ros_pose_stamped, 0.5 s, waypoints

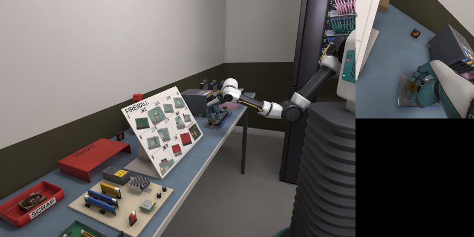R 568 -291 54, 0 1 -100, 76 -65 0, 18, tips 15 31 123, 24 64 125, 6 63 125, -10 42 57, -21 41 52. Base. Camera 563 854 479, 17 -92 -34, -99 -16 -6
pose: {position: {x: 0.5680, y: -0.2906, z: 0.0537}, orientation: {x: -0.909, y: -0.417, z: -0.003, w: 0.004}}
gripper: {position: 0.0180}
thumb: {thumb_x: 0.0155, thumb_y: 0.0306, thumb_z: 0.1235}
index: {index_x: 0.0238, index_y: 0.0645, index_z: 0.1252}
middle: {middle_x: 0.0061, middle_y: 0.0628, middle_z: 0.1247}
ring: {ring_x: -0.0100, ring_y: 0.0417, ring_z: 0.0570}
little: {little_x: -0.0214, little_y: 0.0410, little_z: 0.0515}
base: {forward: 0.0000, left: 0.0000, turn_left: 0.000}

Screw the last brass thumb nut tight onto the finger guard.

pose: {position: {x: 0.5694, y: -0.2905, z: 0.0545}, orientation: {x: -1.000, y: 0.028, z: -0.003, w: 0.000}}
gripper: {position: 0.0041}
thumb: {thumb_x: 0.0160, thumb_y: 0.0346, thumb_z: 0.1226}
index: {index_x: 0.0231, index_y: 0.0625, index_z: 0.1246}
middle: {middle_x: 0.0062, middle_y: 0.0610, middle_z: 0.1241}
ring: {ring_x: -0.0102, ring_y: 0.0429, ring_z: 0.0558}
little: {little_x: -0.0212, little_y: 0.0414, little_z: 0.0511}
base: {forward: -0.0001, left: 0.0000, turn_left: 0.000}
